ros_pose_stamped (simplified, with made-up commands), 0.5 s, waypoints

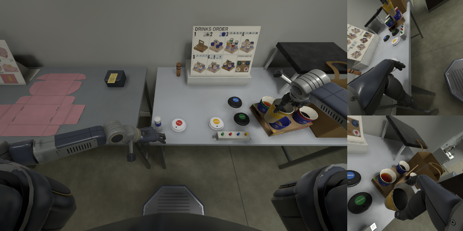R 490 -515 223, 0 0 -100, 52 -85 0, 79, tips 15 1 124, 24 94 125, 6 96 125, -10 42 56, -22 41 51. L 353 102 84, -1 0 -100, -40 92 0, 96, tips 15 12 123, 23 -105 124, 6 -106 126, -10 -40 66, -22 -39 59. Base. Head 0 56. Camera 104 -1 721, 56 0 -83, 0 -100 0
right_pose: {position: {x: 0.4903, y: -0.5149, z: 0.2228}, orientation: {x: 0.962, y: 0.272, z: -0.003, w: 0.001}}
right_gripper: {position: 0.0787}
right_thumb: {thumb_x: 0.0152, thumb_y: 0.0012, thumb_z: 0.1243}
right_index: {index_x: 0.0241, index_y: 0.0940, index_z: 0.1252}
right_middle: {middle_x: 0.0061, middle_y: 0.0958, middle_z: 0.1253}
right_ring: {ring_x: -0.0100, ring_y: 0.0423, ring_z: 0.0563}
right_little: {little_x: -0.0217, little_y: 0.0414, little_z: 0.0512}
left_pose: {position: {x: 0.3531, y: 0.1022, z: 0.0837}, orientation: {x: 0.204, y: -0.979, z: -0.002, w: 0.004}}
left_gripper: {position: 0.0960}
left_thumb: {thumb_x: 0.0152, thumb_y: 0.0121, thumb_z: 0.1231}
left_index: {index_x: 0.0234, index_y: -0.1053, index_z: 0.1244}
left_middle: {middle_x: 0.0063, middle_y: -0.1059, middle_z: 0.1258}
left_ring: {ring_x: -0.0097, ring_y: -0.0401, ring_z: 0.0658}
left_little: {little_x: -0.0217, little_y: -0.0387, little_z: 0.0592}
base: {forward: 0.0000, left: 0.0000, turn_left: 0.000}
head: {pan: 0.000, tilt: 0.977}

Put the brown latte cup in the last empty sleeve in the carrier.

right_pose: {position: {x: 0.4970, y: -0.5984, z: 0.1921}, orientation: {x: 0.982, y: 0.189, z: -0.004, w: 0.005}}
right_gripper: {position: 0.0637}
right_thumb: {thumb_x: 0.0157, thumb_y: 0.0239, thumb_z: 0.1241}
right_index: {index_x: 0.0231, index_y: 0.0815, index_z: 0.1261}
right_middle: {middle_x: 0.0061, middle_y: 0.0857, middle_z: 0.1251}
right_ring: {ring_x: -0.0101, ring_y: 0.0430, ring_z: 0.0556}
right_little: {little_x: -0.0210, little_y: 0.0405, little_z: 0.0518}
left_pose: {position: {x: 0.3532, y: 0.1020, z: 0.0836}, orientation: {x: 0.204, y: -0.979, z: -0.001, w: 0.004}}
left_thumb: {thumb_x: 0.0153, thumb_y: 0.0119, thumb_z: 0.1236}
left_index: {index_x: 0.0233, index_y: -0.1052, index_z: 0.1249}
left_middle: {middle_x: 0.0063, middle_y: -0.1059, middle_z: 0.1257}
left_little: {little_x: -0.0214, little_y: -0.0388, little_z: 0.0587}
